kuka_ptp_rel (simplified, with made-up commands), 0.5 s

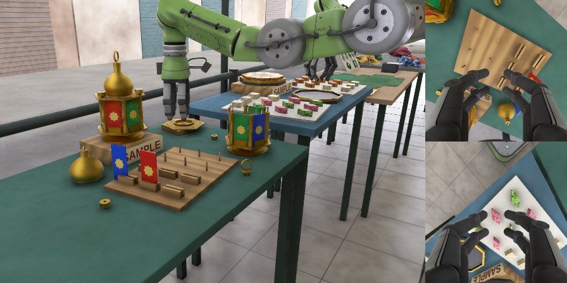R joints 40 -19 79 52 119 148 27, 392 -461 202, 0 0 -100, 61 79 0, 28, tips 19 -22 146, 18 22 146, -18 22 146, -18 -22 146. L joints -1 2 63 43 129 138 70, 556 182 177, 0 -2 -100, -51 86 -1, 24, tips 19 20 147, 18 -20 146, -18 -20 147, -18 20 147. Torso joints 793. Base. Camera -38 878 422, 54 -77 -34, -82 -57 0

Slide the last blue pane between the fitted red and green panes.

R: PTP_REL {A1 0.04, A2 -0.08, A3 0.05, A4 0.04, A5 0.00, A6 0.01, A7 -0.04}
R: GRIP(28.7)
L: PTP_REL {A1 11.18, A2 17.09, A3 -11.96, A4 -10.95, A5 6.46, A6 -9.66, A7 -19.04}
L: GRIP(24.9)
